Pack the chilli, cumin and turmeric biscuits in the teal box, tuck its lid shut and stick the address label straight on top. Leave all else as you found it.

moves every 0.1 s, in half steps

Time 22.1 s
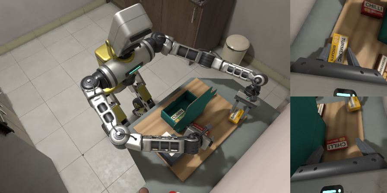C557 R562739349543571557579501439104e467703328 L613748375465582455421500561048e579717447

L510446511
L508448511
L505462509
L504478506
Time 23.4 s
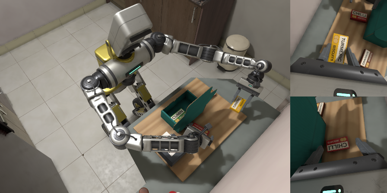C557 R562742351543571557579501439104e467704328 L610730384464580452421501561048e581713454

R499530517 L453438566493500506500e509502593
R502528514 L450436569491502505500e507490594
R503524508 L449434571491502505500e500486589
R504520506 L447434570492502507500e494484583
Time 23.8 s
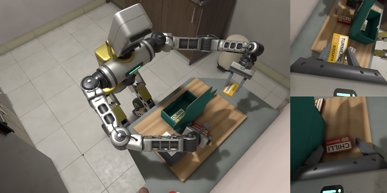C557 R562748354543571557579501439104e467707328 L599716399461576448421502562048e582712474

R503520504 L446442563493502506500e492482574
R503516504 L442450552494500504500
R503512504 L437462535495498502500
R501508503500500500483 L432476517497498501500
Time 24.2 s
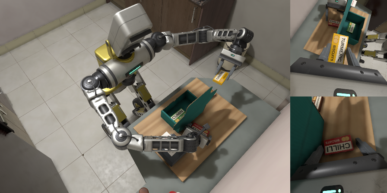C557 R563750354543571557579501439104e467709329 L588707408460573445421503561048e580709489

L425494496499496497500
L420508478501494494500
L415520464502492492500
L415530456502492492500
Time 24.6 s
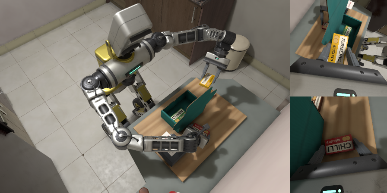C557 R563751355543570557580501439089e467709329 L568709403467576443418507557048e578709493

L417538455503498493500
L425544454505502494500
L432554452506506496500
L438564453507512499500
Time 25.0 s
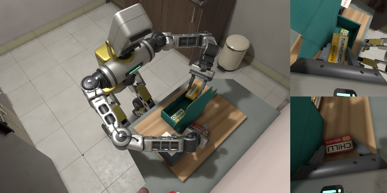C557 R563751354543571557579501439089e467709329 L552720393469579448420508559048e581713484

R501492498 L447574453508518502500
R501484494 L453578454507522503500
R500468487 L460580459507522503500
R498454481 L466574464507520503500
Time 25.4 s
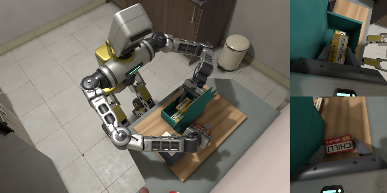C557 R563746352543571557579501439089e467707329 L542737383460581458430502572048e580722471

R496448480 L475562473505514503500
R496452480 L483550483504508502500
R498462486 L492532494
R500478491 L498518499500502500500
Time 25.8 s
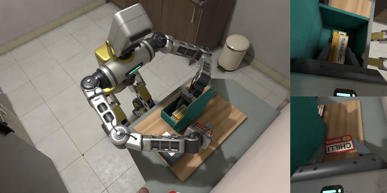C557 R562737349543571557579501439089e467702328 L539747380457582463434500575048e579727466

R499490497
hold
L501500498
hold
R499500497 L500500500500500500514
